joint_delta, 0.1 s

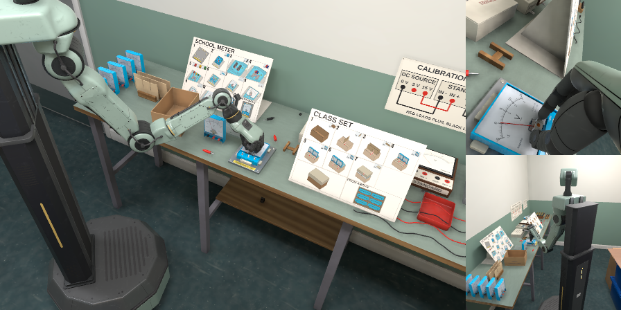R joints -2 22 95 -23 -87 45, 701 -47 856, 7 6 -100, 69 -72 0, 10, tips 19 36 148, 21 76 150, 8 54 76, -13 51 67. Torso joints 614. Base. Camera 282 -1187 1947, 21 70 -68, 96 -26 2

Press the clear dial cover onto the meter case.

R499506516500480492501t500498500i500500500m500499507r500497508 B500500500
